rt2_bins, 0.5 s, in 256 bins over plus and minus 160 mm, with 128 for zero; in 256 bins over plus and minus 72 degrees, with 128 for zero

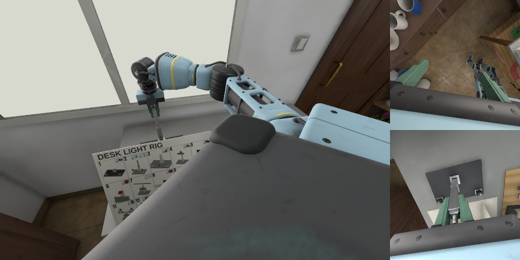R 575 -341 1042, 0 0 -100, -56 -83 1, 18. L 347 479 1215, 0 0 -100, 0 -100 0, 110. Base. Head -49 43. Camera 78 -62 1440, 48 -55 -68, -75 -66 0

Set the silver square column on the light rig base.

0 127 129 121 128 127 128 255 128 128 128 128 128 128 0 128 128 128 128 128
